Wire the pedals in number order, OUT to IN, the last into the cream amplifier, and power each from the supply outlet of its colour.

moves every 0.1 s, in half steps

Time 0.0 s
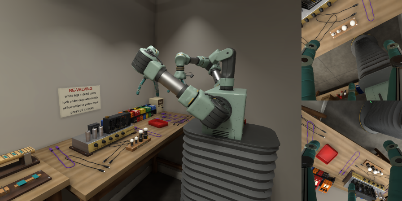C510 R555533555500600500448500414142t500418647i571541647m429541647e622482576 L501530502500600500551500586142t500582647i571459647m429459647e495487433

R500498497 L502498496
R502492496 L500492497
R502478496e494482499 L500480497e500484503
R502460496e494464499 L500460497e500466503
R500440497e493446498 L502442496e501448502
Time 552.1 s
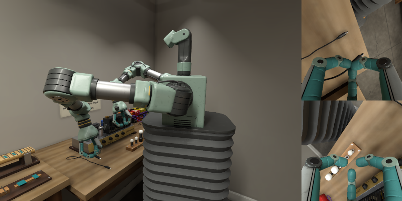C510 R462578486531594485415535540020t500482633i516509632m485509633e479491547 L435595426530594486585466460001t500506628i508496631m491496632e435507374

R489504478 L424424432499500498500
R479510458 L415436424
R467516440 L410444420
R456522421 L406452418e507510470
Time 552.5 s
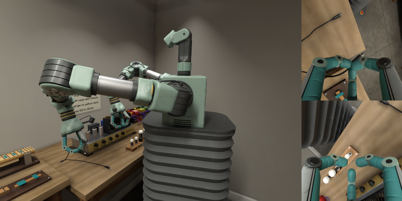C510 R459580481531594485415535540020t500482633i516509632m485509633e475493542 L421584414531594486585466460001t500506628i508496631m491496632e438502367

R446528405e439552418 L408456417e503520478
R441532394e438562407 L418464424
R437534390500498503500 L428468434
R437534390 L447476452
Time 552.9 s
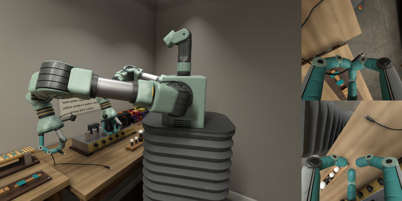C510 R449585464532594486415535540020t500482633i516509632m485509633e465500527 L407578401532594486585465460001t500506628i508496631m491496632e439504363

R440538393e454566389 L463480468
R448544404e463578400 L482488483
R456548418498500501500e472580413 L494492492
R466550438
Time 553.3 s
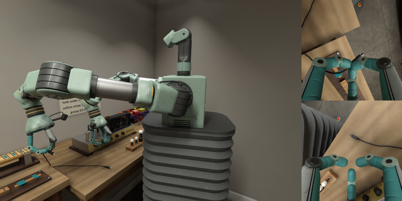C510 R440592448531594486415534539020t500482633i516509632m485509633e459511511 L402576397531594486585465460001t500506628i508496631m491496632e439504363

R478546457
R488536477
R497526490
hold
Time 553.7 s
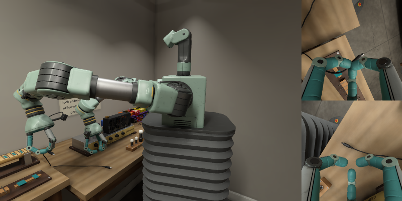C510 R436599442531594486415535539020t500482633i516509632m485509633e457518504 L402576397531594485585465460001t500506628i508496631m491496632e439504364

R503506500
hold
hold
hold
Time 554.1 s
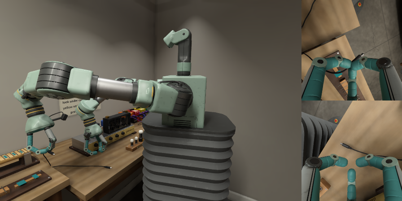C510 R436600442531594485415534539020t500482633i516509632m485509633e457519504 L402576397531594485585466460001t500506628i508496631m491496632e439504364

hold
hold
R505496504
R504496505 L504496505
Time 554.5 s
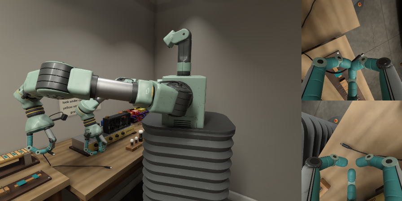C510 R436600442531594485415534539020t500482633i516509632m485509633e457519504 L402576397531594485585465460001t500506628i508496631m491496632e439504364

hold
hold
hold
hold
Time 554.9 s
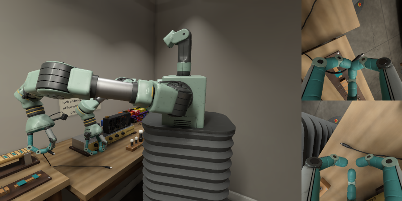C510 R436600442531594485415534539020t500482633i516509632m485509633e457519504 L402576397531594485585465460001t500506628i508496631m491496632e438504364

R512508496500494500500
R522522489500488500500
R539544478500480500500
R550560473500474500500
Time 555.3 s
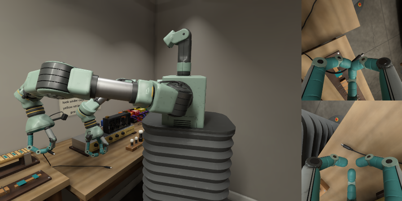C510 R439603441532594487413534535020t500482633i516509632m485509633e457521502 L402576397531594485585465460001t500506628i508496631m491496632e438504364

R546568475500474500500
R536566481500480500500
R521556492
R510544497
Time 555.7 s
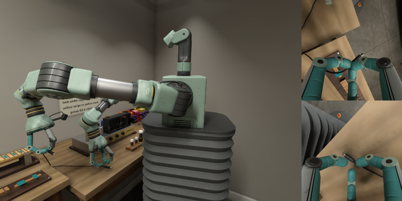C510 R445614437534594491409535524020t500482633i516509632m485509633e457529498 L402576397531594485585466460001t500506628i508496631m491496632e438504364

R506530501
R503518500
hold
Rt500504501i497498500m504498500 L503498500
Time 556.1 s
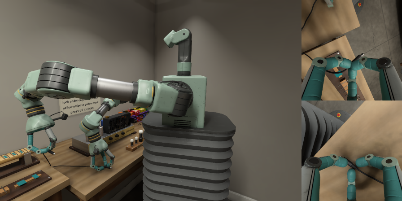C510 R445617437533594491409535524019t500482632i515509632m485508632e458532497 L402575397531594485585466460001t500506628i508496631m491496632e438504364

Ri496498500
Rm504498500
Rt500503501i496498500m505498500
Rt500503501i496498500m504498500
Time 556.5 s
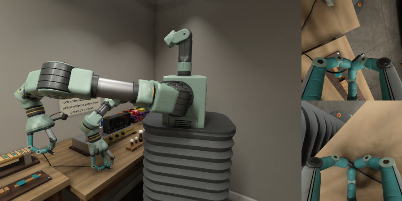C510 R445617436534594491409535523012t500484631i512507632m489506633e458532497 L402576397531594485585466460001t500506628i508496631m491496632e438504364

Ri496498500m500501500
Rt500498501i496497500m499501499
Ri496497500
Ri500500499m502500499
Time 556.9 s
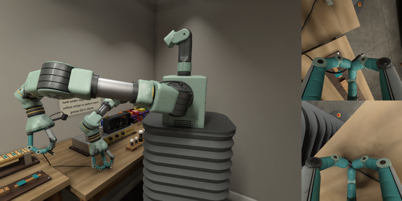C510 R445618437534594491409535524009t500483630i508504633m489506632e458532497 L402576397531594485585466460001t500506628i508496631m491496632e438504364

Rt500502500i497499497m505498497
Rt500505499i494497494m508496495
Rt500506499i492496494m509495494
hold
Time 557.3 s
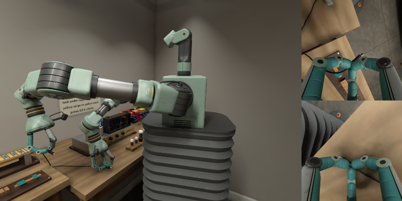C510 R445618437533594491409535524007t500486629i508504632m490505631e458532497 L402576397531594485585466460001t500506628i508496631m491496632e438504364

hold
hold
R505496504t500503500i490496492m510495493
R505490504t500506498i486494488m514493489
R504482502i485493488m515493489
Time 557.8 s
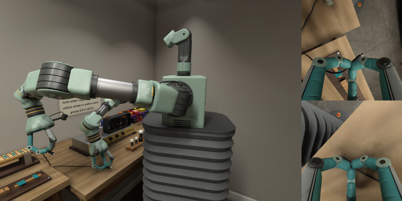C510 R445618437533594491409535524003t500490627i508502632m491504631e458532497 L402576397531594485585465460001t500506628i508496631m491496632e438504364

R504472502
R503466500t500504500i484494488m515493489
R504464502t500505499m516493488
R504450499500496500500i483493487
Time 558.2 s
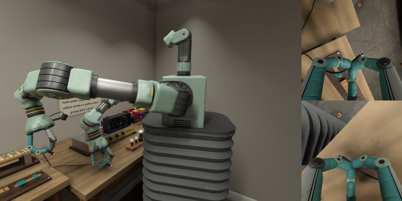C510 R445613437533594491409534524001t500491627i508502632m491503632e457529498 L402576397531594485585465460001t500506628i508496631m491496632e438504364

R506432498501494502500t500506498m516493487
R509406496500488503500i482493486m517493487
R515386494500484503500
R520368490500478503500t500506497m517493486
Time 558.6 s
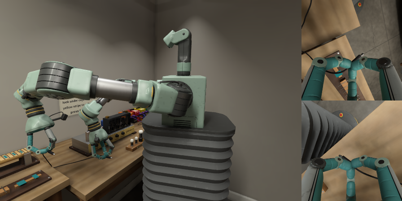C510 R446601436533594493408533519001t500492628i508502633m492502633e457519499 L401576397531594485585465460001t500506628i508496631m491496632e438504364

R523360488502474503500t500507497i481492485 L506494501
R524358489502472503500 L510486497500502500500
R524362492505470504500m518492485 L517476492500506500500
R520374500505466504500i481492484 L526460488500512500500
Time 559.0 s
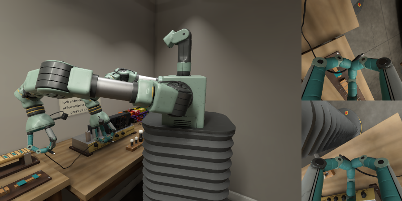C510 R449578434531595499405531505001t500492629i508502634m492503633e459503497 L402574396531594485584465459001t500506628i508496631m491496632e439503363

R518390511505462504500t500507496 L532448486500518500500
R512408526505458504500 L533442488499526498500
R507424540508456504500 L530442493498534497500
R502436549508454504500 L523448500498542497500
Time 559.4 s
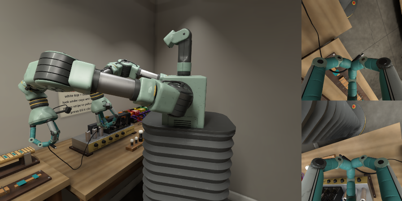C510 R451562437528596509406529485001t500492629i508502634m492503634e462491496 L407566394529594481578465448001t500506628i508496631m491496632e442497359

R501444554511454504500 L516456508498546497500
R501448554511452502500 L512462513496548495500
R501450554512452503500 L511466514495550496500
R499450556514452502500 L510466513495550496500
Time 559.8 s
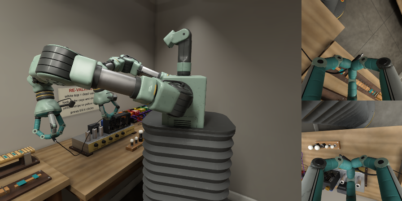C510 R450554446522595521412529462001t500492629i508502634m492503634e465485498 L409560395525593472561463430001t500506628i508496631m491496632e442493361

R500450557514452502500 L510466513496550498500
R500448557514452502500e521458512 L508466514496550498500
R502448556514452502500e530444507 L508466514496550498500
R502448556516452501500e540430500 L508468514496550498500
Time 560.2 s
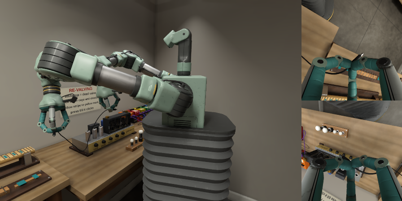C510 R449546456513593533425531442001t500492629i508502634m492503634e468477500 L409555397517592464538460417001t500506628i508496631m491496632e443491363

R502450556517454500500e537438502 L508468514496548498500
R502448556517454500500 L510468513494548499500
R502450556517454500500 L510468513494548499500
R500450557518454497500 L509468516496550501500e505484506
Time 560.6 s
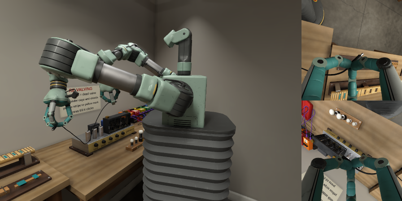C510 R449537465503590544443538427001t500492629i508502634m492503634e474468502 L410550398507591458514458410001t500506628i508496631m491496632e443489364

R500450557518454497500 L510468517496550501500e506484505
R500448557518454497500 L513470520496550501500e505486506
R502448556518454497500 L514472522496550501500
R502448556518454497500e529472538 L515474526496550501500
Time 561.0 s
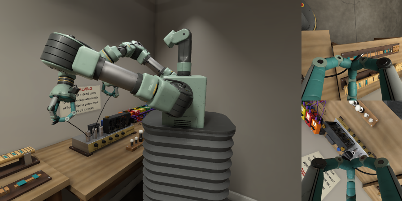C510 R448529474492585552464546419001t500492629i508502634m492503634e478464508 L411546401494590456488456411001t500506628i508496631m491496632e444486364

R502450556518454497500e535468536 L516476528496548501500e502488509
R502450559516454495500e538468541 L516478531496548501500e502490509
R502450559518454494500e539472546 L517480532496548501500e500494507
R502450559518454494500e538478551 L518480534497550502500
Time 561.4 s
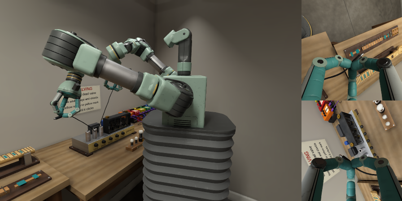C510 R448521483480580556487554417001t500492629i508502634m492503634e485458514 L413542406482589457465454419001t500506628i508496631m491496632e445484365

R502452559516454495500e534488559 L518480537497550502500
R501456562515452494500e535494566 L519482538497550502500
R502464563515452494500e532504576 L520482540497550502500
R500474567514452492500 L521482542495550504500
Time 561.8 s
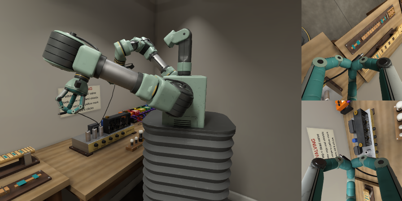C510 R447514493467576556511562422001t500492629i508502634m492503634e491456525 L415540412469588463444452433001t500506628i508496631m491496632e444484365

R501484572514454492500e522530593 L524480545495550504500
R500490573512454493500e524540599 L523478548498550504500
R501494574511454492500 L524478552498548504500
R501496574511452492500 L525476554498548504500
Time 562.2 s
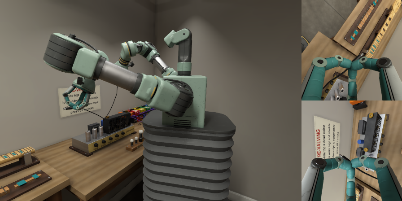C510 R446512505456574551533566433001t500492629i508502634m492503634e496461540 L418537420458586471429449452001t500506628i508496631m491496632e443486367

R501498574511452492500 L526474558498550504500e494500522
R499498576510452493500 L528472564498550504500e495496526
R499498576507452492500 L531470572498550504500e492498533
R499498576506452491500 L536466578500550503500e490502543
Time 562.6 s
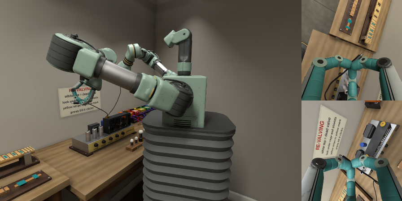C510 R445512516447574541553567448001t500492629i508502634m492503634e500474558 L421533430450585483419447474001t500506628i508496631m491496632e443484371

R499498576504452492500 L538462587501550504500e488504554
R499498576504452492500 L540458597501548504500e489502566
R501498574505452494500 L544456605501546504500e492500579
R500496570504456495500 L547454612501542504500e496496591
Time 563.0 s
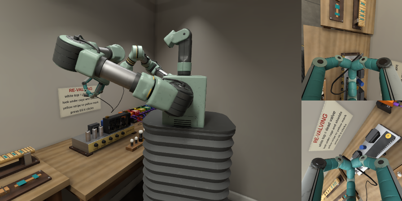C510 R444512528441576527568565466001t500492629i508502634m492502634e506492572 L427527446445584498417445497001t500506628i508496631m491496632e441484380

R500496560502460496500 L549450618501538504500e500492600
R501496544502470496500 L550448620501534504500e506488605
R500496530500478497500 L550448620501530502500e512488609
R501496514 L544454609501524502500e517488602
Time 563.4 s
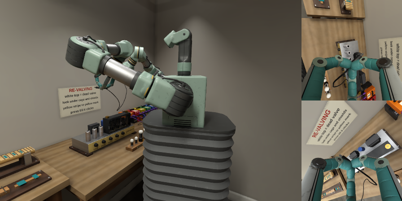C510 R444512537439577516575563480001t500492629i508502634m492502634e511503578 L435519467444582509419443514001t500506628i508496631m491496632e443481397

L539460596501518502500e518492591
L531468572501512502500
L523476550501508502500
L515484526
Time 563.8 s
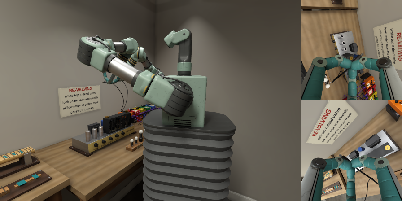C510 R444512538439578515575563482001t500492629i508502634m492502634e512505578 L440513481445582513420443520001t500506628i508496631m491496632e446478410

hold
hold
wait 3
R502498496 L502498496
R501498492 L502498493
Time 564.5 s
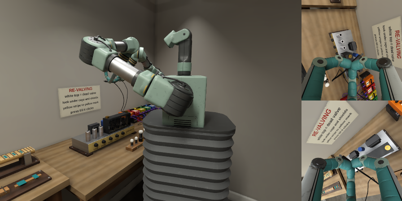C510 R444512538439578515575563482001t500492629i508502634m492502634e512505578 L441512483445582514421443521001t500506628i508496631m491496632e446478411

hold
R501496492500498500500
L501498494
hold
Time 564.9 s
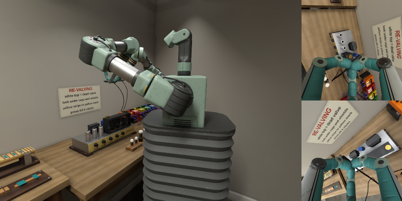C510 R444512537439578514576563482001t500492629i508502634m492502634e511505578 L441513482445582514421443521001t500506628i508496631m491496632e446478411

hold
hold
B500498499
B499492496
B497484491
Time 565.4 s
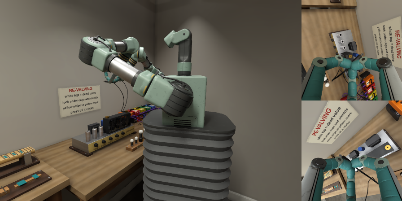C510 R444512538439578515576563482001t500492629i508502634m492502634e512505579 L441513483445582515421443521001t500506628i508496631m491496632e446478412

B495475486
B494467482
B492460479
B491454475
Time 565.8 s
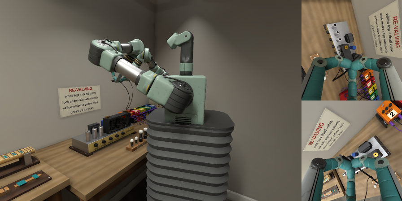C510 R455512555440578518575563478001t500492629i508502634m492502634e525505593 L449513500445582517422443525001t500506628i508496631m491496632e451478430

B490449472
B489445470
B488442468
B488440467
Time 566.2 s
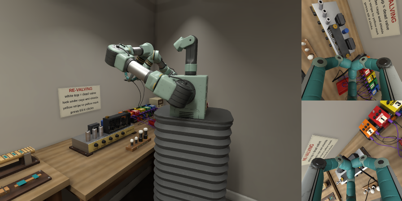C510 R475512585441578523572563472001t500492629i508502634m492502634e548505615 L464513530447582522424443532001t500506628i508496631m491496632e460478459

B488440467
B487440467
B488442468
B489444470
